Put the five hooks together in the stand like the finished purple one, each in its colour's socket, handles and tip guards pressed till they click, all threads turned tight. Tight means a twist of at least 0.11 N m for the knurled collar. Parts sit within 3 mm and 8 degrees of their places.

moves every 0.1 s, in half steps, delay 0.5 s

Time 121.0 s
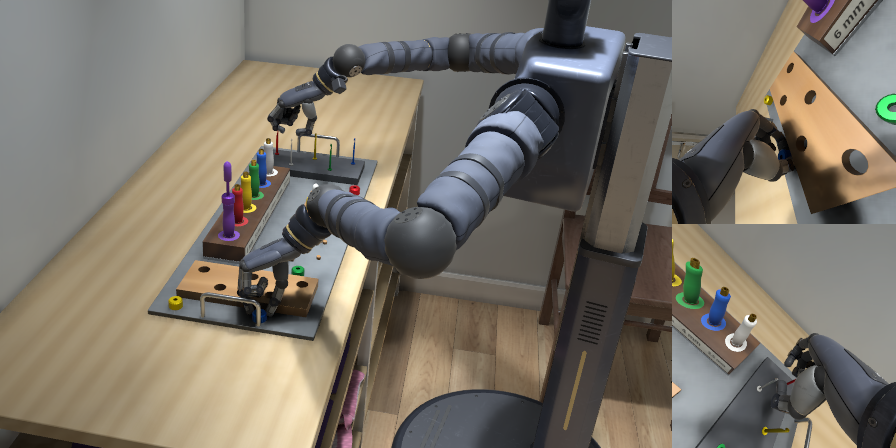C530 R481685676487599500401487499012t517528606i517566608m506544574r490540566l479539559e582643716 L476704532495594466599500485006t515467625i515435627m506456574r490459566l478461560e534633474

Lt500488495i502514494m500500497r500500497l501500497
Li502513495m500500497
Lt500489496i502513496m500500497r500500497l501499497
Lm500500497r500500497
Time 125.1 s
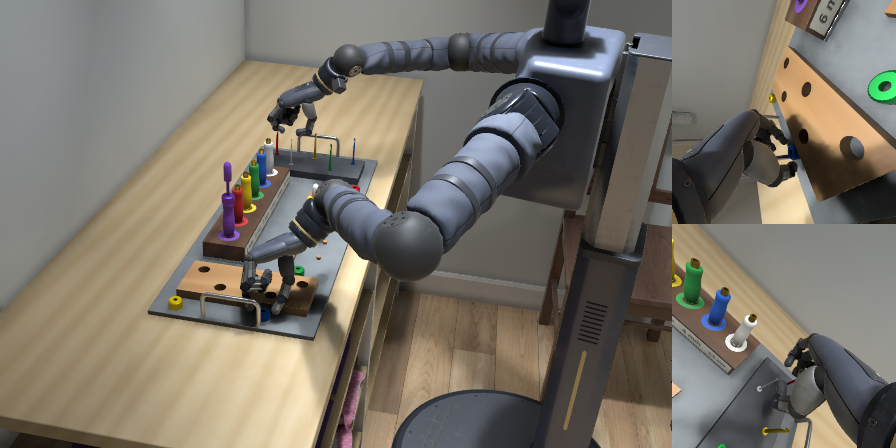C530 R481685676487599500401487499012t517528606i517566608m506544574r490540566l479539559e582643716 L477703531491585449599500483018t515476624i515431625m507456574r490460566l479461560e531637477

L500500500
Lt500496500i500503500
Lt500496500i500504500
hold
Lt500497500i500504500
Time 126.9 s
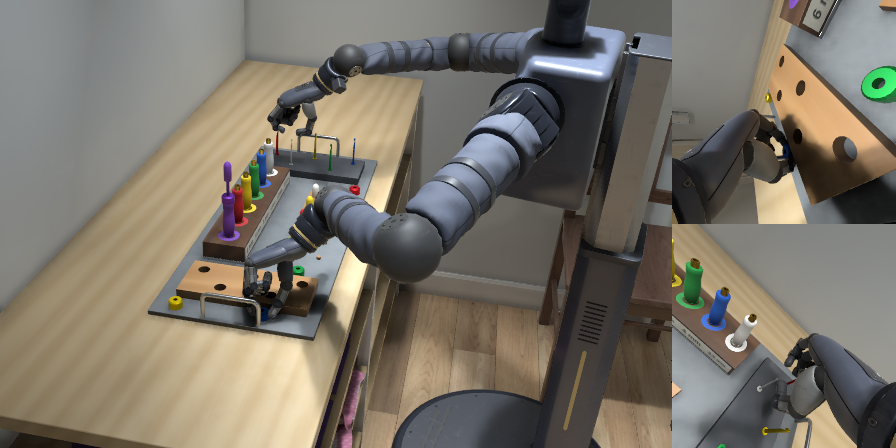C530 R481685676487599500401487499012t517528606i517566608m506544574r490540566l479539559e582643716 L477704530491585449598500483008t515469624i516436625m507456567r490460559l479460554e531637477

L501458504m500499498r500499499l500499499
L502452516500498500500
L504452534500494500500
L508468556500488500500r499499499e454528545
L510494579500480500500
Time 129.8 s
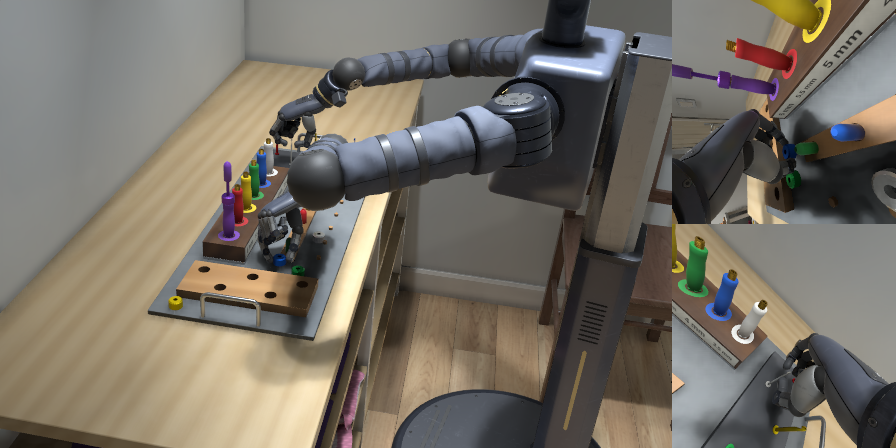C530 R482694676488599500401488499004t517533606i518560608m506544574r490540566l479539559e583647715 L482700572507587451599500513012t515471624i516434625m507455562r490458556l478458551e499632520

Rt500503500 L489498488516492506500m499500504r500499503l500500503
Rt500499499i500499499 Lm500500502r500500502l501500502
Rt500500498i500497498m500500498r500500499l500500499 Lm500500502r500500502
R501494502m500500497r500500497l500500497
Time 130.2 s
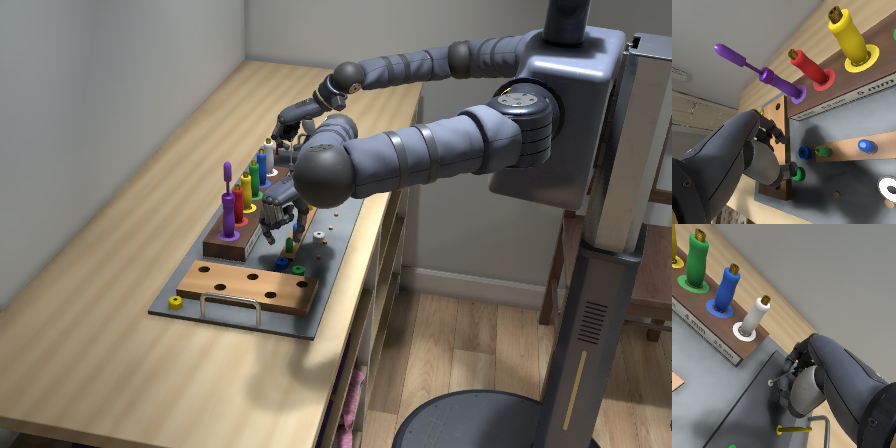C530 R482695676487599500401487499000t517536607i519554608m506543574r490540566l479539559e583647715 L484689573504599484596500527020t515478624i515429625m507457568r490458559l478460554e504628506

R502464499t500502499m500500497 Lr500501501l500500501
R499432496m500500497r500500497l501501497 Lr500501501
R491418484m500500497r500501498
R482418468t501502500
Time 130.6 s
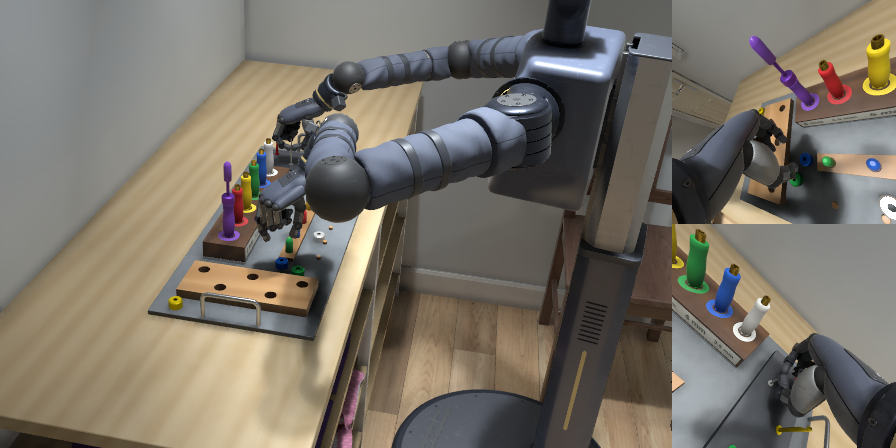C530 R482695676487599500401487499000t517537606i519552608m506544574r490540566l479539559e583647715 L482689571501600495595500532021t515478624i515428625m506457573r490459564l478460558e506628502

R476420456r500501499
R473424448
R468430439
R468440435 L500498500
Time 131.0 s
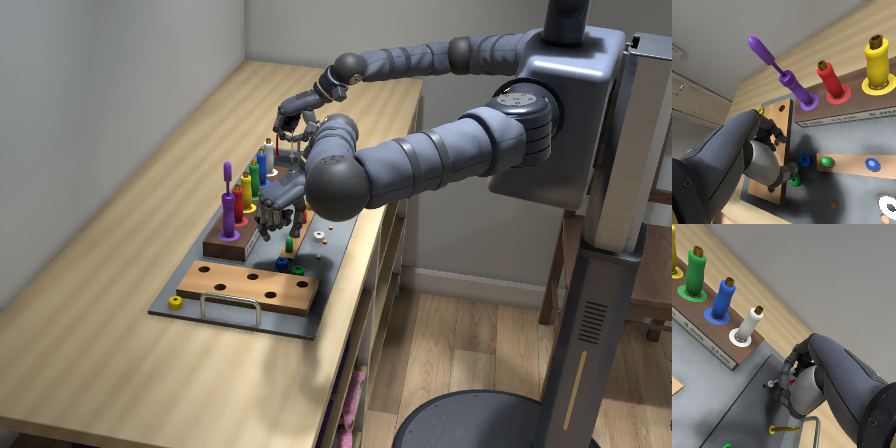C530 R482685675487599500401487499000t517537606i519551608m506544570r490540562l479540556e581642716 L482689571502600495595500532021t515478624i515428625m506457574r490460565l478460559e506628502

R471464442
R479486456
R488498477
hold
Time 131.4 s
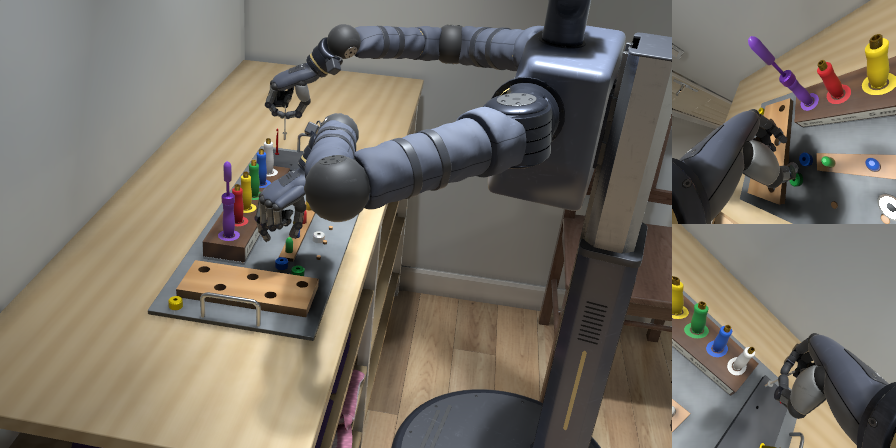C530 R476668665487599500401487499000t518537606i519551608m506544569r490541561l479540555e570635710 L482689571502600495595500532021t515478624i515428625m506457574r490460566l478460559e506628502

hold
hold
R497510500
R496520498
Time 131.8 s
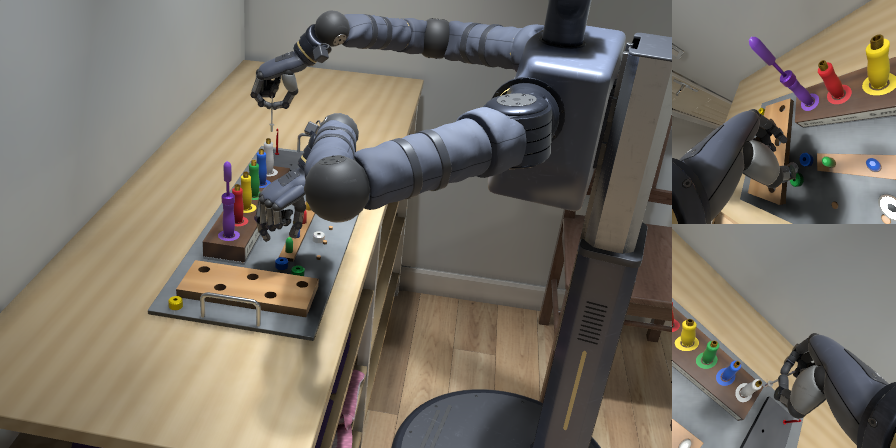C530 R470661654488599500401488499000t518537606i519551608m506544569r490541561l479540555e563632704 L482689571502600495595500532021t515478624i515428625m506457574r490460566l478460559e506628502

R497522500
R500518500
R500516500
R500516500
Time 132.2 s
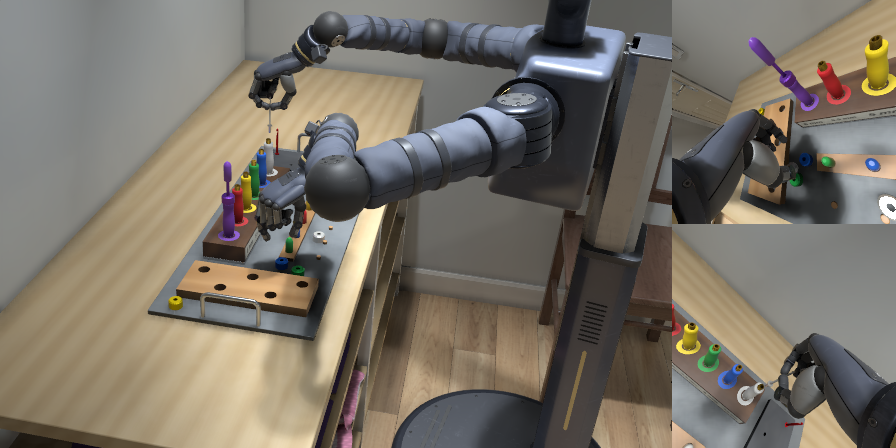C530 R470661654487599500401487499000t518537606i519551608m506544569r490541561l479540555e562632704 L482689571502600495595500532021t515478624i515428625m506457574r490460566l478460559e506628502

R500516500
R500516500
hold
hold
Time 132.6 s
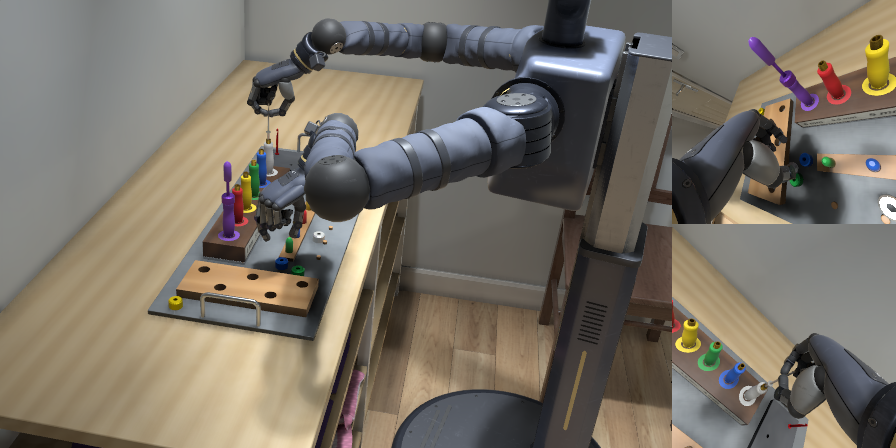C530 R470666653488599500401488499000t518537606i519551608m506544569r490541561l479540555e563634703 L482689571502600495595500532021t515478624i515428625m506457574r490460566l478460559e506628502

Rt500503498m500500499
hold
hold
Lt500504501i500495501m500500504
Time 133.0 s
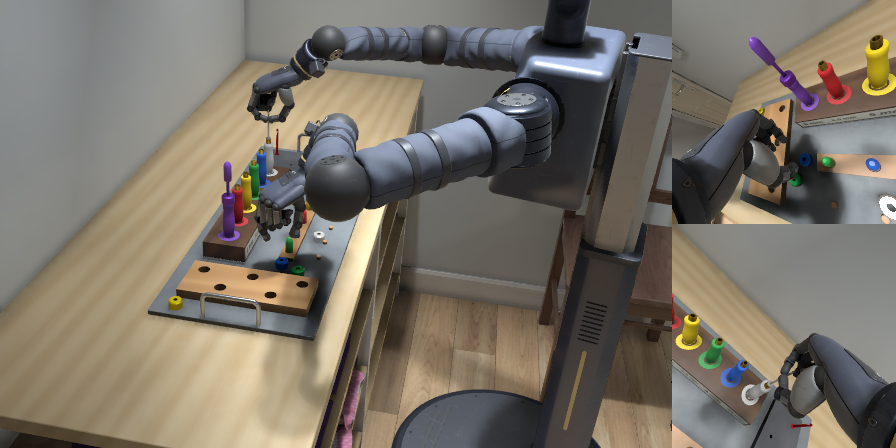C530 R469669653487599500401487499000t518537606i519551608m506544569r490541561l479540555e563636703 L482689571502600495595500532021t515478624i515428625m506457574r490460566l478460559e506628502

Lt500514502i501485502m499497521
Lt500525501i504475501m498475542
Lt500528498i506477499m498451544
Lt500520497i504483497m500442528
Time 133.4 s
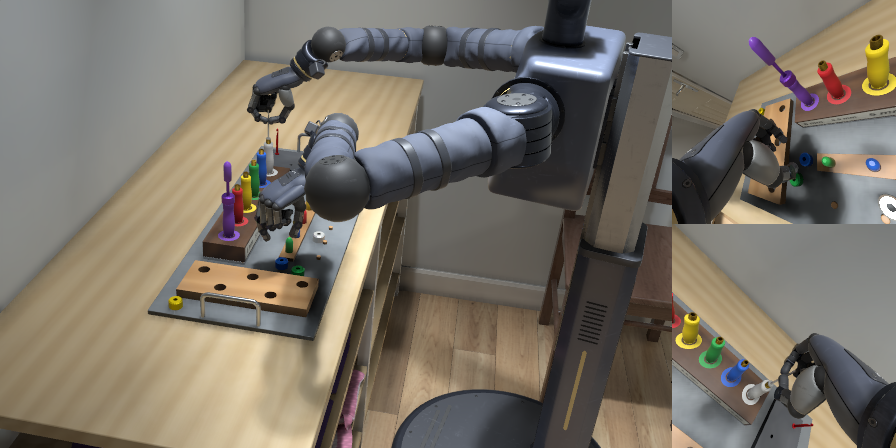C530 R469669653487599500401487499000t518537606i519551608m506544568r490541561l479540555e563636703 L482689571502600495595500532021t515478624i515428625m506457574r490460566l478460559e506628502

Li505491498m502463508
Lm502481500
hold
Rt500502499 L502500503500498500500t500497501i500506501m500504500
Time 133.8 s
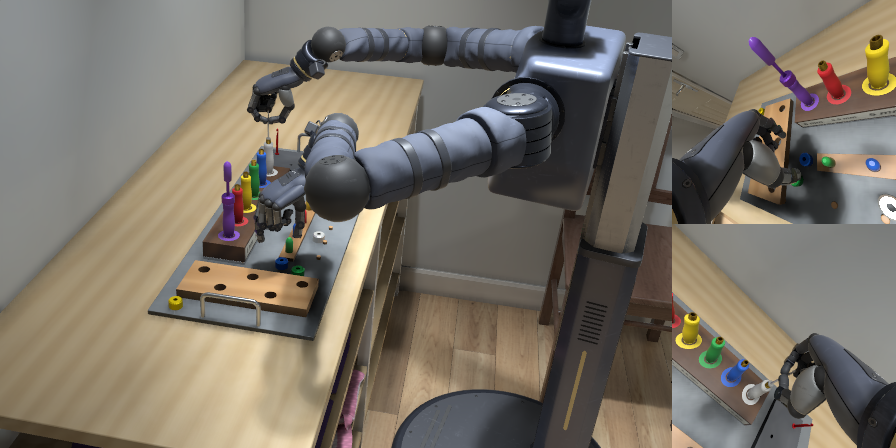C530 R469669653487599500401487499000t518537606i519551608m506544568r490541561l479540555e563636703 L482689571502600495595500532057t515497626i518406627m505445608r490460566l478460559e506628502

R501500502502504499500t500501500i500499500 L515502524500486500500t500488501i500515501m500512500
Rt500499500i500501500 L529502548500470500500t500485501i500515501e465512574
R500498500500500500500t500498500i500502500 L543502567500452500500t500488500i500511500m500512500e454500614
Rt500496500i499504500 L552500579500438500500t500490500i500511500m500512500e456488638
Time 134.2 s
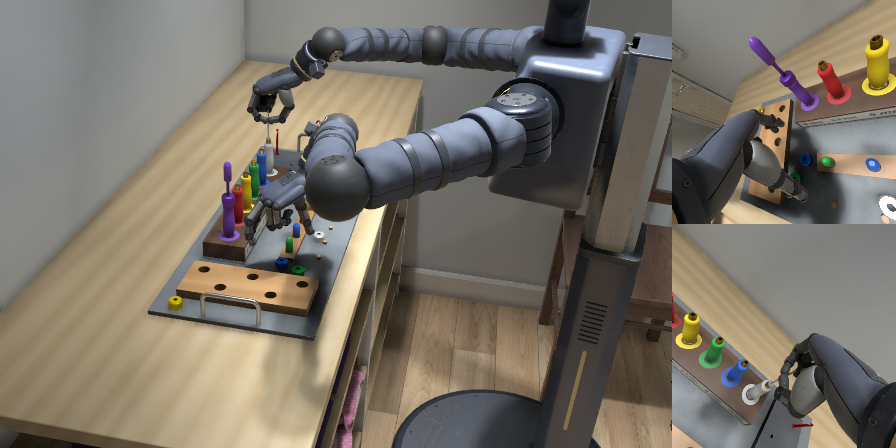C530 R469669653487599500401487499000t518537606i519551608m506544568r490541561l479540555e563636703 L482689571502600495595500532096t515512623i524395624m506396625r490460566l478460559e506628502

R501494502t500495500i499505500 L553502580500432500500t500488500i500511500m500512500e468478644
R501488502500502500500t499490501i498513500m500500502r500500502l500500502 L554508575499434498500t500487500i500511500m500512500e482480629
R502468499t500494501r500499503 L542518556499450498500t500490500i500505500m500505500e494488598
R504450499t500497500m500500502r500499503 L526524536500470500500t500498500i500504500m500505500e500494562
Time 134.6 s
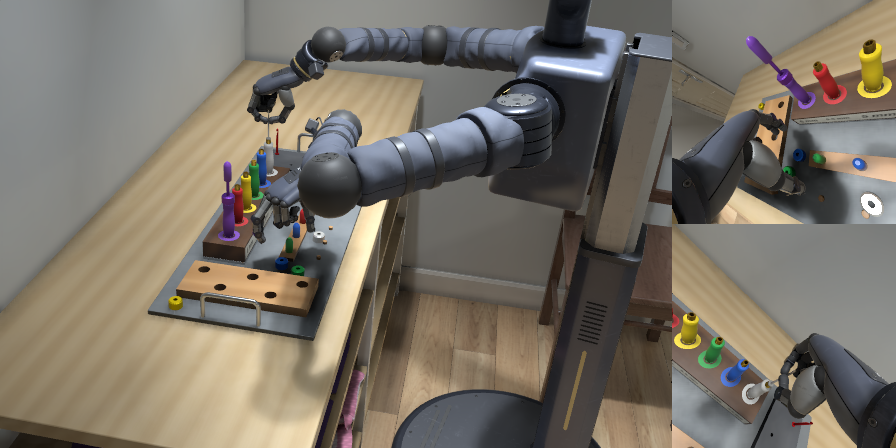C530 R470669653488599501401488500000t518536606i519552608m506544568r490541561l479540555e563636703 L487689578503600496588500547076t515499625i524410626m506406625r490460566l478460559e500630517

R527456513m500500504r500500502l500500502 L512516516501486502500t500498500m500504500e501498529
R555480529m500500504r500500502 Li500503500m500502500e500500507
R576506544 Lt501494499i500504499m500503499r500500498l501500498
R585528550l500499501 Lt500499500i500501500r500500501l501501500
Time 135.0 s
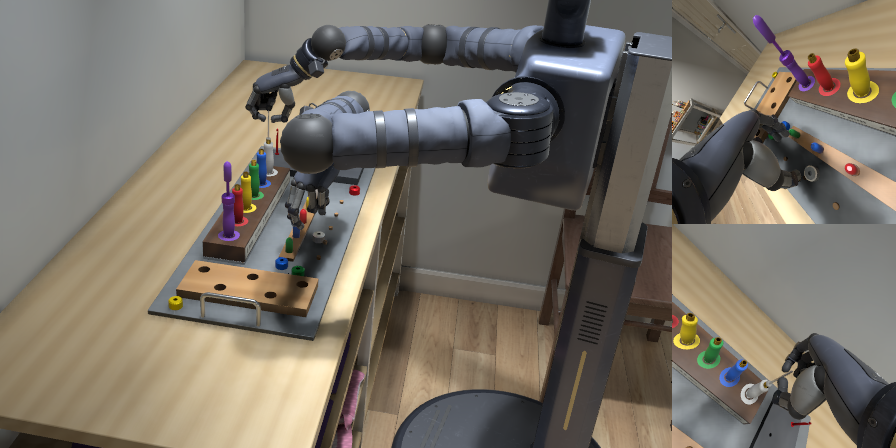C530 R470667654488599501401488501009t517528606i518562608m506544569r490541562l479540556e562634703 L498691595505600497557500582048t515485625i524423626m506421626r490460566l478460559e495626544

R585544550m500500501 Lt500499500i500499500m501500500r500500501
R584548548 L500500500t500501500
R583550547499498498500
R583552547
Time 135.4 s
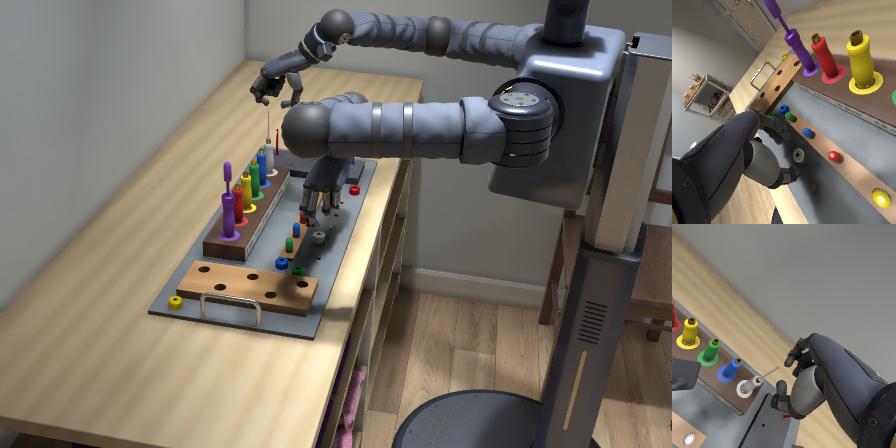C530 R478660658487599501401487501012t518528606i517566608m506543573r490540565l479540559e570632711 L500694598504600497548500588042t515482625i524426626m506425626r490460566l478460559e495626548

R583554547
R579554544
R563548536
R544538527
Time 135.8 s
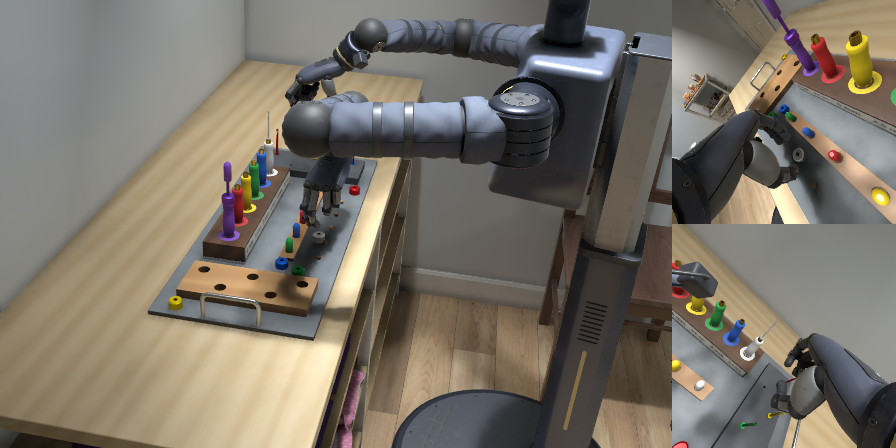C530 R496669669487599501401487501012t518528606i517567608m506543574r490540566l478539559e591636722 L501694599504600498549500587040t515480624i524426625m507425625r490460566l479461559e495626548

R522522514
R507508503
R500502500500500500500
hold
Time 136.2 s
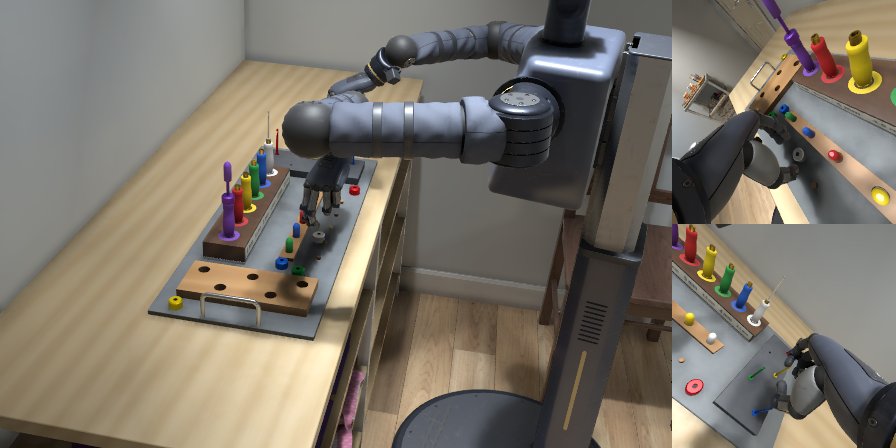C530 R514681679488599500401488500012t518528606i517567608m506543574r490540566l478539559e611637727 L501694599504600498549500587040t515481624i524426625m507425625r490460566l479461559e495626548

hold
R500498500 L499522498t500496500i500504500m500504500e500496507
L498542497t500495500i500505500m500505500e500492510
L499544498i500505500m500505500e500492514
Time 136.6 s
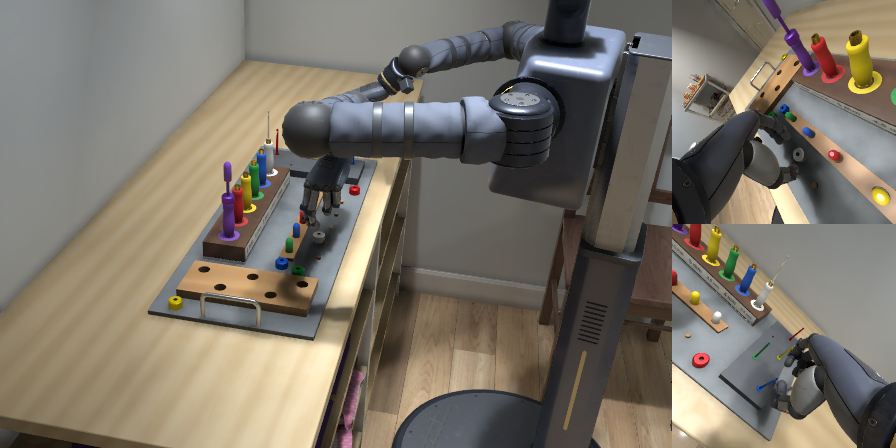C530 R518685681488599500401488500012t518528606i517567608m506543574r490540566l478539559e615637727 L501694599504600497549500587040t515481624i524426625m507425625r490460566l479461559e495626548

L500536500t500496500i500505500m500505500e500490514
L500522500500498500500t500497500i500505500m500505500e501496512
L500510500t500497500i500505500m500505500e501502504
L500504500t500496500i500505500m500505500e500502500
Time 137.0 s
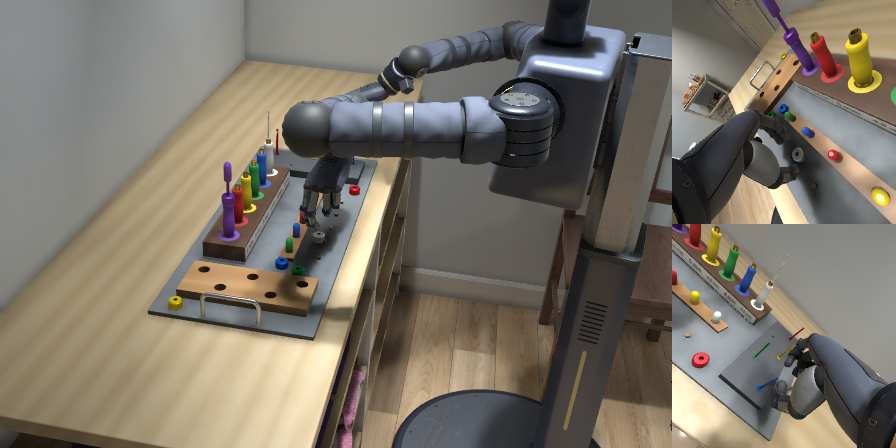C530 R518685681487599500401487500012t518528606i517567608m506543574r490540566l478539559e615638727 L500697598504600497549500587036t515479624i524428625m507427625r490460566l479461559e495625549

Li500505500m500505500e500500500
Lt500496500i500505500m500505500
Lt500501500i500506500m499500500
Lt500496499i500502499m499502499
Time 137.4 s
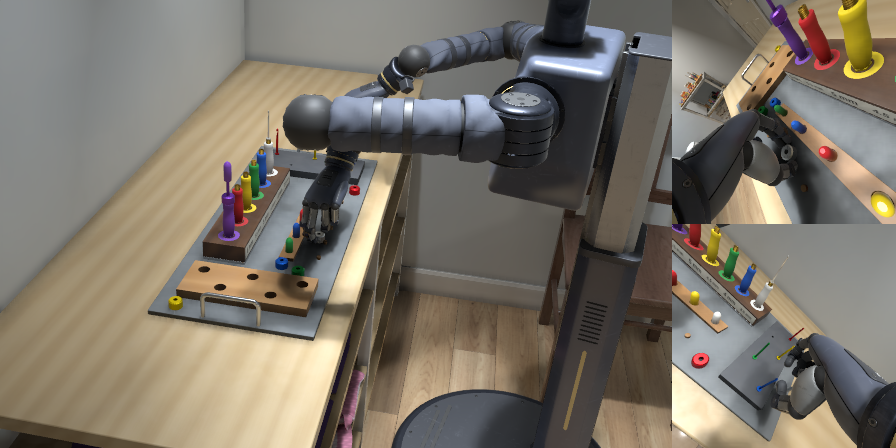C530 R518685681488599500401488500012t518528606i517567608m506543574r490540566l478539559e615637727 L500704598504600497548500588025t515474624i524434625m507434625r490460566l479461559e496624552

L500498500t500490498i499502499m500503498r500500498l500499498
L500482500t501489497m500504498r500500497l501500497
L500462503500502500500t501490498i499503499m500505499l501500497e498462501
L498446518500504500500t501492498i499505498m500505498r500500497l501500497e504430522
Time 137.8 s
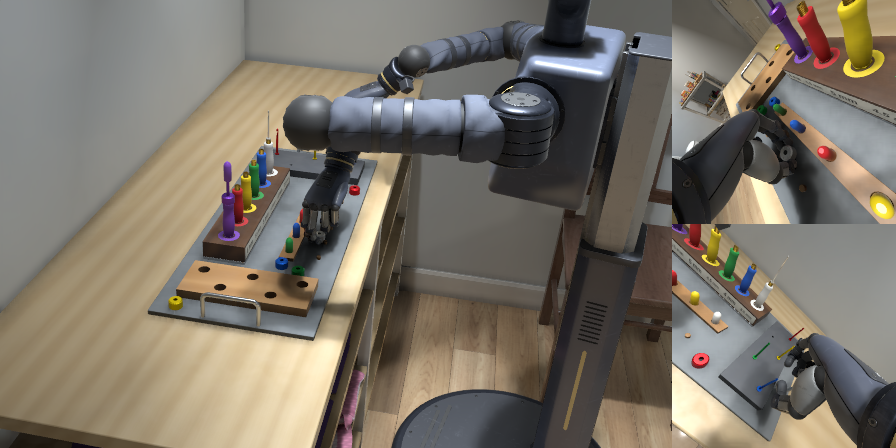C530 R518685681488599500401488500012t518528606i517567608m506543574r490540566l478539559e615637727 L500704598504600497548500588019t515473625i524439626m507438626r490460566l479461559e496624552

L495436538500508500500m500506498r500500497e508422536
L485436558499510498500t501491498l500500498e514436547
L478438572499514498500r500500497l500500498e520438555
L472442574500516500500l500500498e522448555
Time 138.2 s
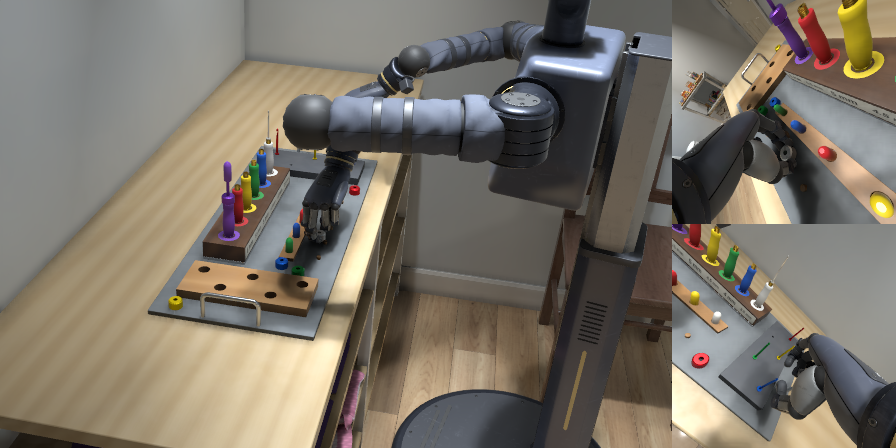C530 R518685681488599500401488500012t518528606i517567608m506543574r490540566l478539559e615637727 L500701598504600497548500588017t515471624i524439626m506438625r490460564l479461557e495621552

L466440573501516502500t501490497r500499497l500499498e521464546
L464440573501518502500e519476540
L461440570500518500500t501489497l500499499e521478539
L457440568500518500500r500499499l500499499e521480539
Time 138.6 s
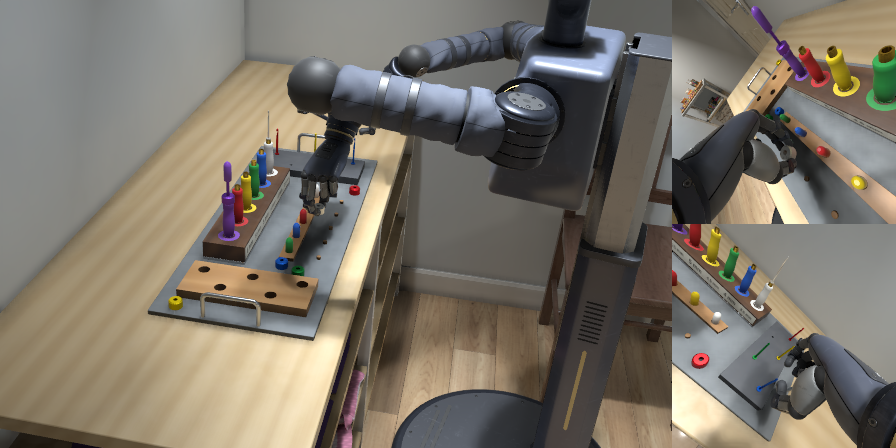C530 R518685682487599500401487500012t518528606i517567608m506543574r490540566l478539559e615637727 L498688608505600497554500584017t515471624i523440625m507439625r490460561l479461554e499606562

L457440568501518502500t501488497m499506498e522484541
L455440567501518502500i500505499l500499499e520496542
L455440567503516500500r499499499e515518541
L453442565501514502500e517532547
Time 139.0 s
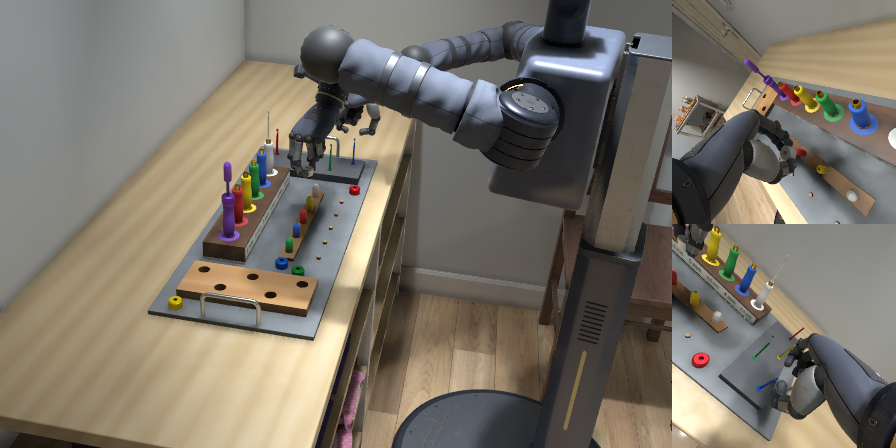C530 R518685681488599500401488500012t518528606i517567608m506543574r490540566l478539559e615638727 L491675624504600496564500576017t516471624i523440625m507439625r490459558l479460552e503599572

L454448563500512500500e526532557
L460462554500508500500e535520559
L470476541
L485490523
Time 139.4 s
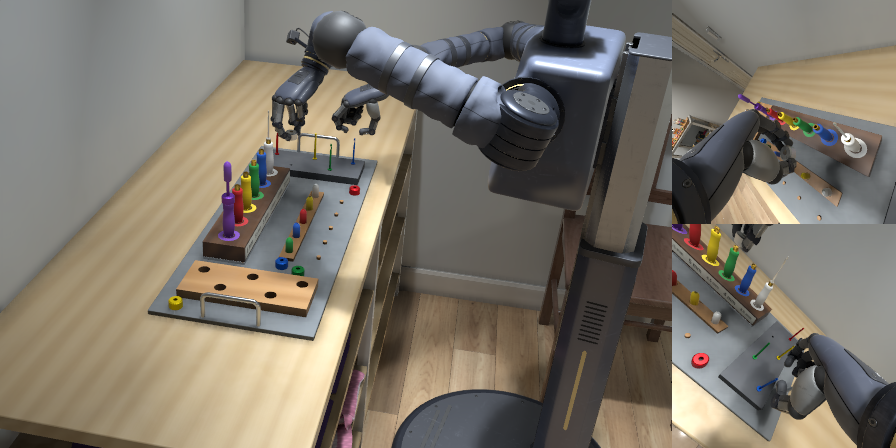C530 R518685681488599500401488500012t518528606i517567608m506543574r490540566l478539559e615637727 L481661639504600496574500567017t516471624i524440625m506438626r490458557l478459551e508599581

hold
hold
L498500497501500502500
hold
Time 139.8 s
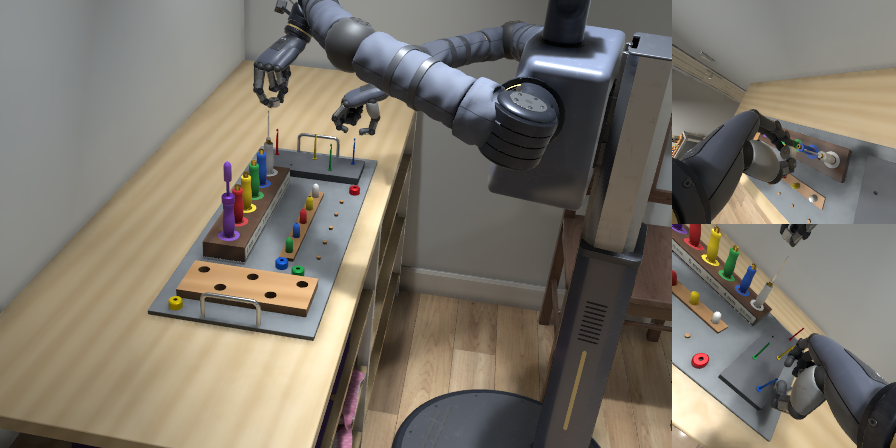C530 R518685682488599500401488500012t518528606i517567608m506543574r490540566l478539559e615637727 L471651652504600495579499562016t516471624i524440626m506438626r490458556l478458551e515603594

hold
L500518500496502498500
L497534500493504497500
L498534501494504499500e501528504
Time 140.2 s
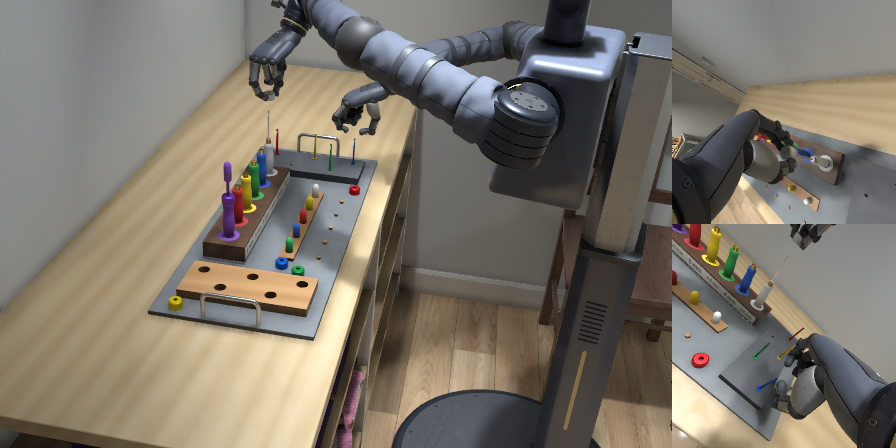C530 R518685681488599500401488500012t518528606i517567608m506543574r490540566l478539559e615637727 L470650654504600496579500562016t516471624i524440626m506438626r490458556l478458551e516604595

L498528501497504500500e496524498
L500528500500506500500e490520493
L502534499e490518490
L500542497500504500500
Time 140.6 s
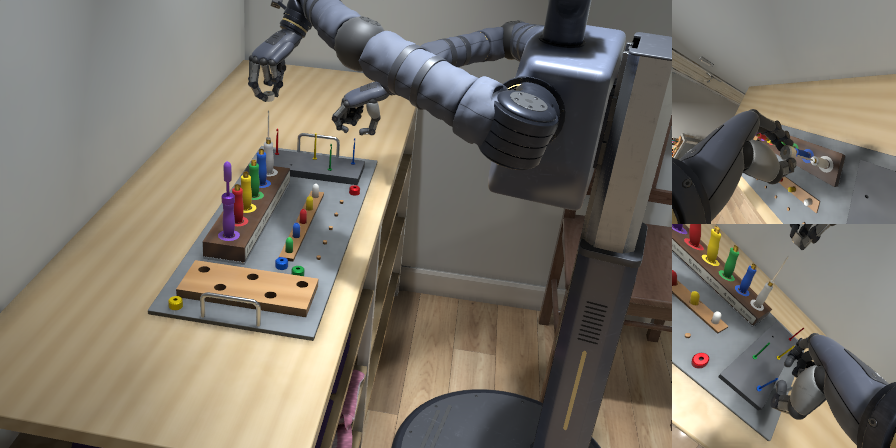C530 R518685681488599500401488500012t518528606i517567608m506543574r490540566l478539559e615637727 L470654654504600493580501560016t516471624i524440626m506438626r490458556l478458551e516606596

L499546498500504500500
L500544500
L500538500e497530500
L500526500e498528501
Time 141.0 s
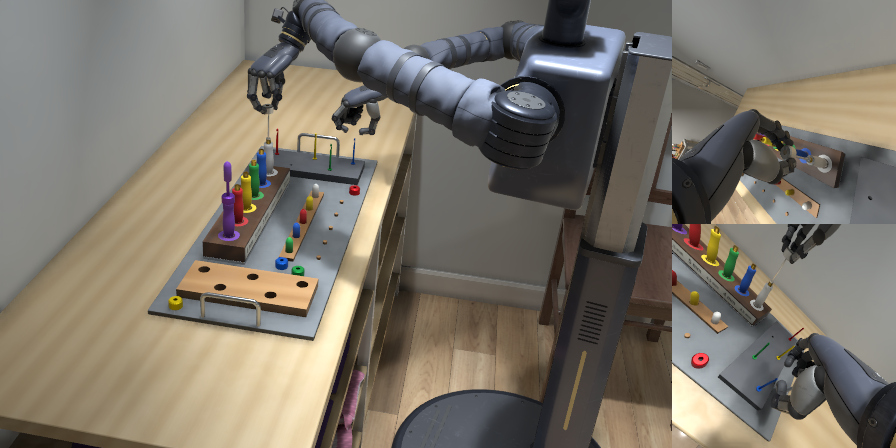C530 R518685681488599500401488500012t518528606i517567608m506543574r490540566l478539559e615637727 L470660654504600492582501558016t516471624i524440626m506438626r490458556l478458551e514611595

L500520500i498506498m500507497r500499499e500516497
L500516500
L500514500500504500500
L503510500500516500500
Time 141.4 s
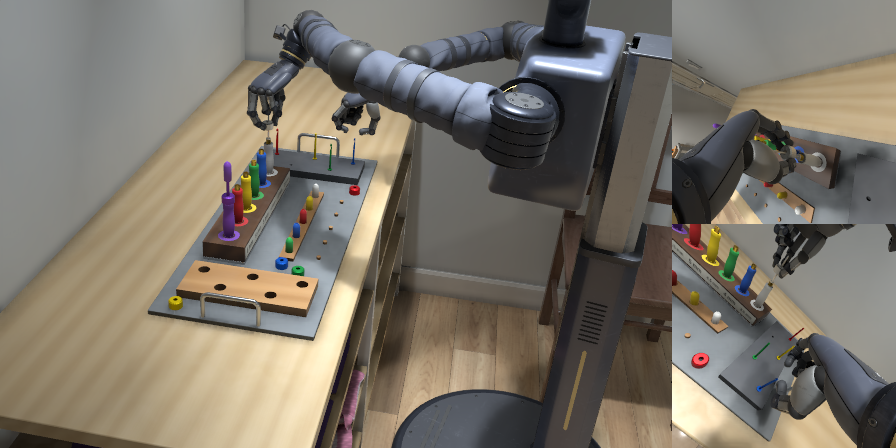C530 R518685681488599500401488500012t518528606i517567608m506543574r490540566l478539559e615637727 L470669654504600492583501556016t516471624i524440626m506438626r490458556l478458551e513617595

L505508497499534498500
L502508496500564497500e450506427
L499508496502590499500e443504403
L500508493500606500500e447498395
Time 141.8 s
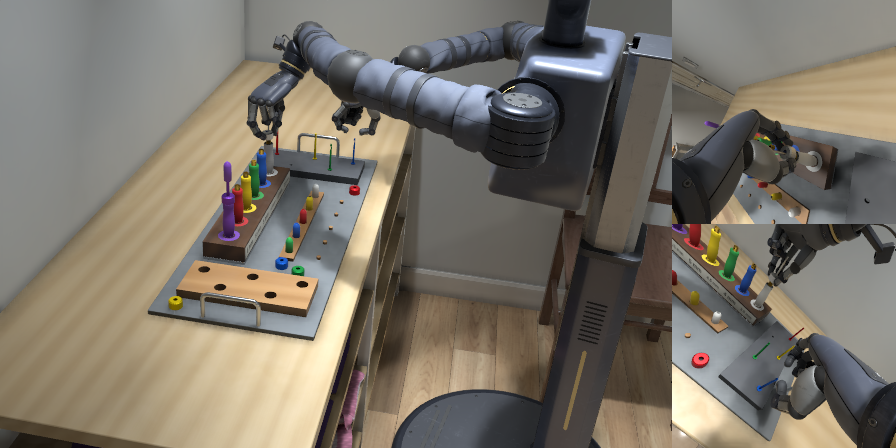C530 R518685681488599500401488500012t518528606i517567608m506543574r490540566l478539559e615637727 L469673654504600492583501556016t516471624i523440625m506439625r490457556l478458551e513619595

L501508494499614498500t499489497e457498388
L499508496499616498500e467504398
L498510497500612500500e477510406
L497508495502602499500e483514428
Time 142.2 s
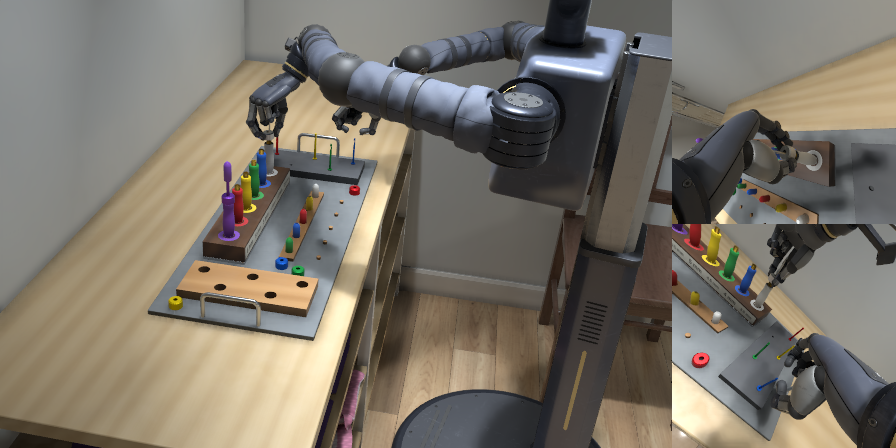C530 R518685682487599500401487500012t518528606i517567608m506543574r490540566l478539559e615637727 L470673654501600491597501523016t516471624i523440625m506439625r490457556l478458551e504619581

L497508495502588499500e491518450
L495510496500580500500e495520469
L493510497500578500500
L493508497500578500500t497489497
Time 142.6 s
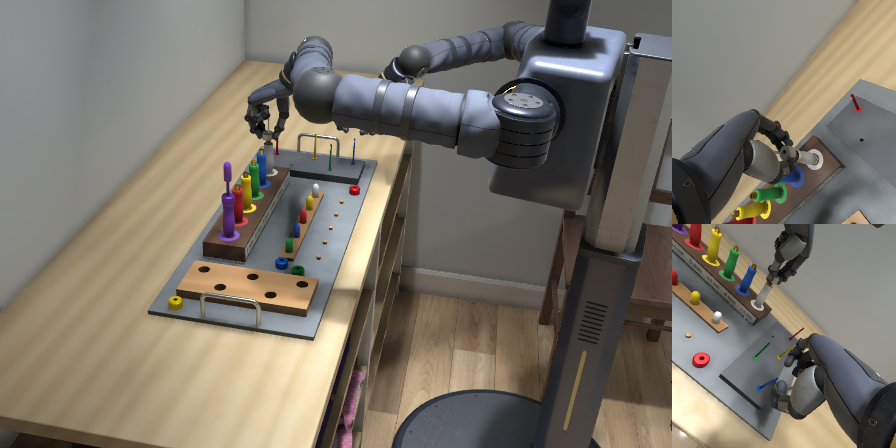C530 R518685681487599500401487500012t518528606i517567608m506543574r490540566l478539559e615638727 L470673653494600493582501443016t517471624i523440625m506439625r490457556l478458551e497619560

L493508497502576499500
L493510497502578499500
L496508498500586500500
L499504498500590500500
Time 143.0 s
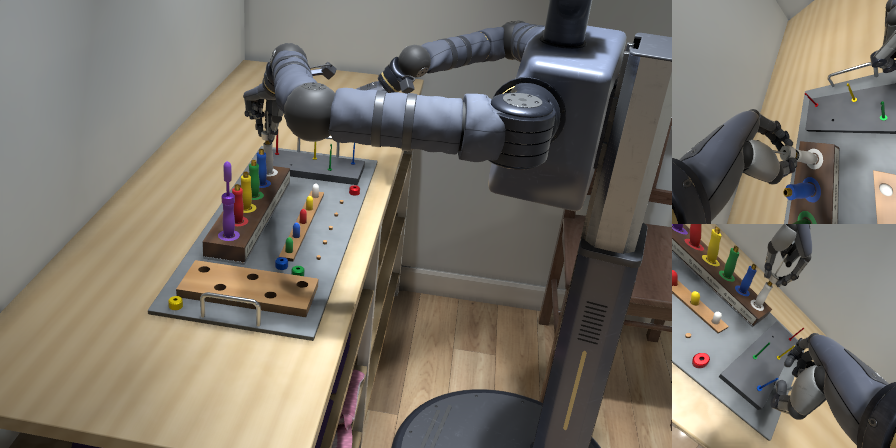C530 R519685681487599500401487500012t518528606i517567608m506543574r490540566l478539559e615638728 L470674653491600498530501405016t517471624i523440625m506439625r490457556l478458551e496623553

L499502498500564500500
L499502498500528500500
L499500498
hold
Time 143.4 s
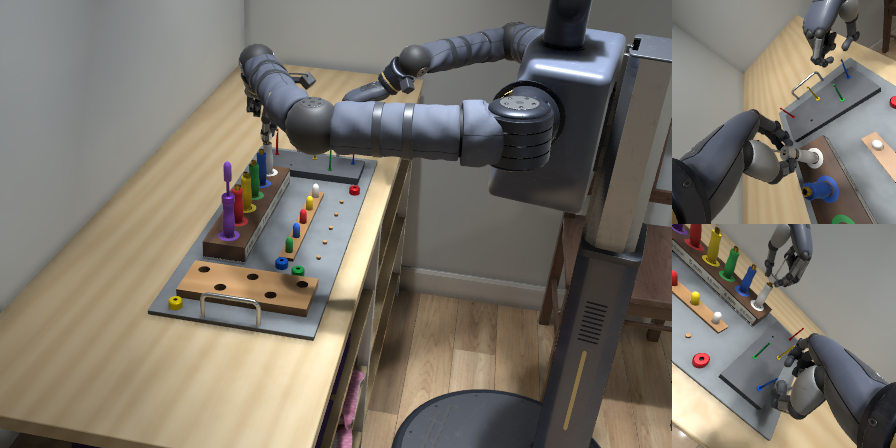C530 R518685681487599500401487500012t518528606i517567608m506543574r490540566l478539559e615638728 L470674653492600503472501404016t516471624i523440625m506439625r490457556l478458551e497630560

Lt498489497i500504498m500505498
L500500500498488497500t499495499i500502499m500502499
L504500502493474493500t500501500i500499500m500499500
L506500501493450493500t500502500i499498500m500499500
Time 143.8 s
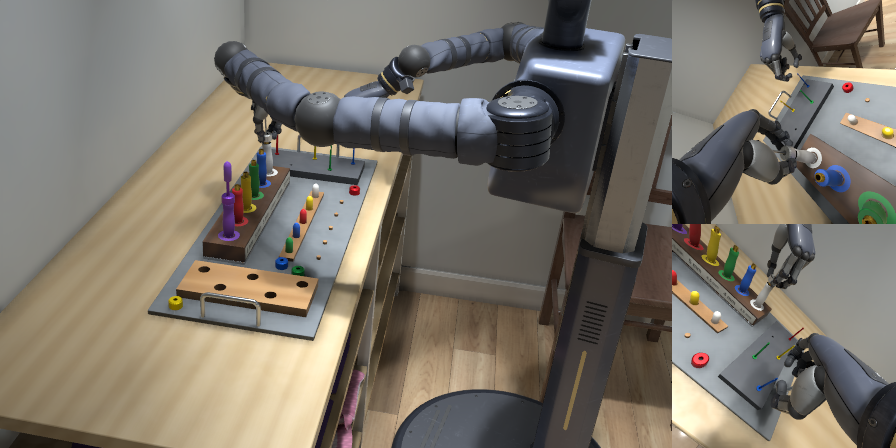C530 R518685682487599500401487500012t518528606i517567608m506543574r490540566l478539559e615638728 L470675653494600506438501421016t515471624i523440625m506439625r490457556l478458551e500630570

L504500499498426497500t501503500i500497500m500498500
L506500498500418500500t501503500i500496500m500497500e482484427
L504498499500420500500
L504498502502422499500t500499500
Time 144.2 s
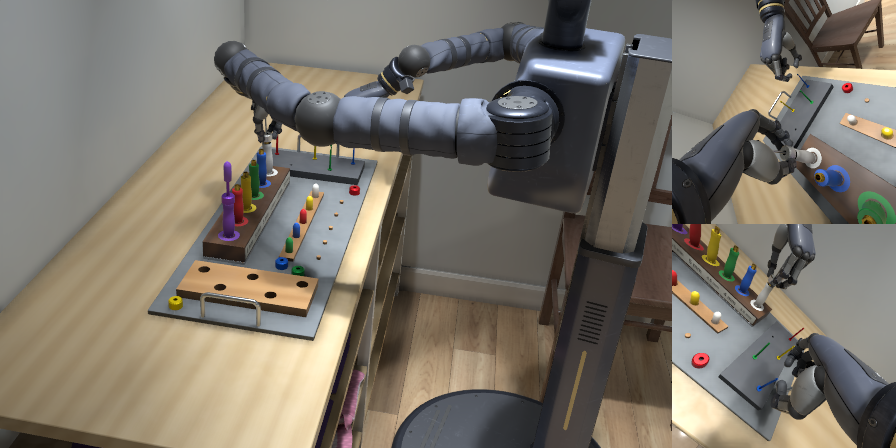C530 R518685682487599500401487500012t518528606i517567608m506543574r490540566l478539559e615638728 L470675653495600504444501417017t515472624i524440625m506438625r490457556l478458551e499630568

L502500503502422499500
L501500504500420500500
L500500503500416500500
L500500503500410500500m500501499
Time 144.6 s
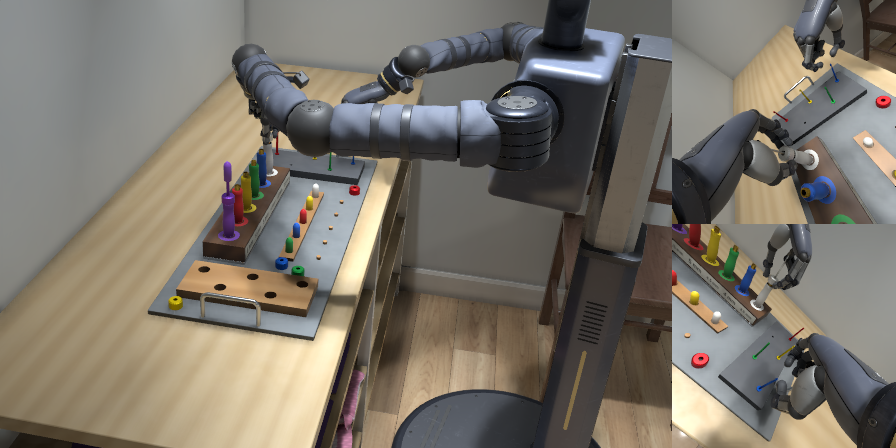C530 R518685681488599500401488500012t518528606i517567608m506543574r490540566l478539559e615638728 L471675653496600499494499400025t515475624i524436625m506434625r490457556l478458551e496627555

L498500504500402500500m500502499
L498498504500396500500
L498500504500394500500
L497500502498392501500
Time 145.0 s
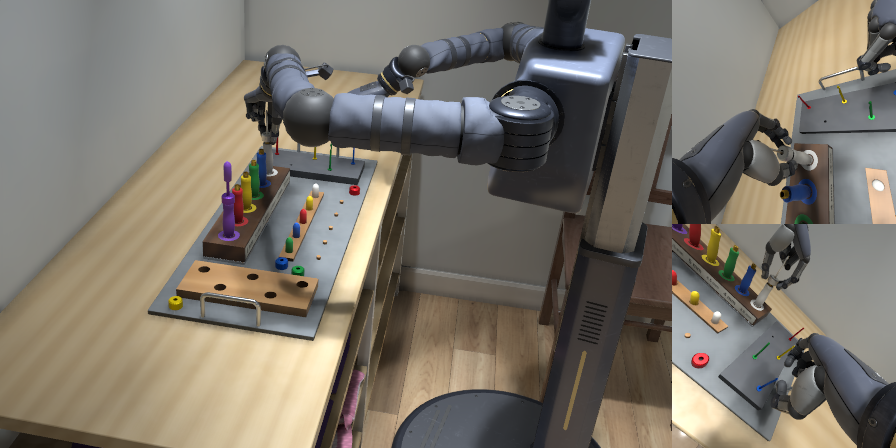C530 R518685681488599500401488500012t518528606i517567608m506543574r490540566l478539559e615638728 L471675654497600498551499414024t516474624i524435625m506433625r490457556l478458551e496621555

L498500501497392500500m499502500e547506604
L502500499499398498500
L502500496499406498500m500501500
L504502495499426498500
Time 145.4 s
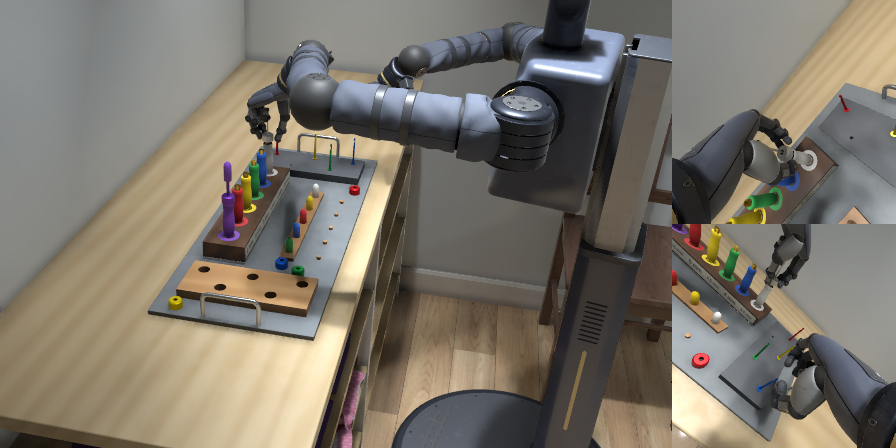C530 R518685681488599500401488500012t518528606i517567608m506543574r490540566l478539559e615638728 L471675655499600497598500481024t516474624i524435625m506434625r490457556l478458551e500620570

L505502497499462498500
hold
L502500499500500500500
hold
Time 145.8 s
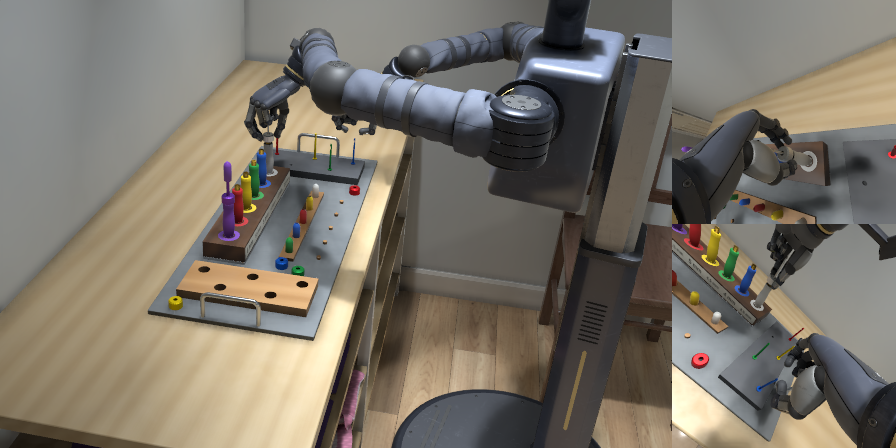C530 R518685682488599500401488500012t518528606i517567608m506543574r490540566l478539559e615638728 L470674655501600497588500547024t516474624i524435625m505435625r490457556l478458551e510622591

R500500500
L502500499500502500500t499495500i500504500m501500500r500503510l501503509
L503500498500504500500
L504500495500508500500t500495500i500502500
